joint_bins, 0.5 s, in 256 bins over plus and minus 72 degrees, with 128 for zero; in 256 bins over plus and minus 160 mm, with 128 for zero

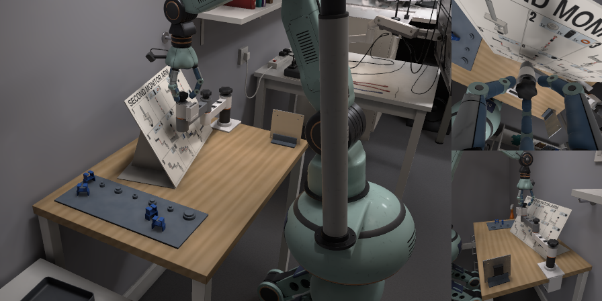R joints 8 10 97 1 63 78, 449 -67 1030, 0 -1 -100, 5 -100 1, 43, tips 0 -29 146, 26 15 147, -25 15 147. Torso joints 225. Base. Camera -214 1012 1529, 37 -79 -48, -89 -45 5

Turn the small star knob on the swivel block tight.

128 128 128 128 129 28 78 128 128 128 128 128 128 128 128 128 128 128 128 128
